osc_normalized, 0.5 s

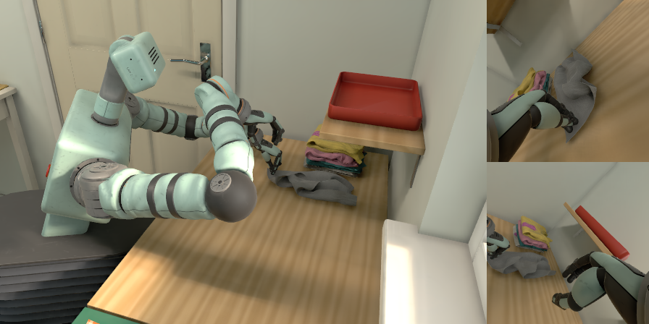R 530 -100 229, 25 4 -97, 96 12 25, 30, tips 12 18 104, 18 61 105, 3 61 105. L 611 95 12, 9 -3 -100, -95 29 -10, 0, tips 11 -44 103, 18 -40 105, 3 -37 104. Base. Camera 279 -980 723, 18 84 -52, 98 -20 2

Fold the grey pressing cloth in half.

[0.000, 0.000, 0.000, 0.000, 0.000, 0.000, 0.25, 0.000, 0.000, 0.000, 0.000, 0.000, 0.000, 0.000, 0.000, 0.000, 0.004, 0.001, 0.055, 0.007, 0.022, -0.067, 1.00, -0.009, 0.120, 0.047, 0.011, -0.086, 0.037, -0.002, -0.051, 0.018, 0.000, 0.000, 0.000]
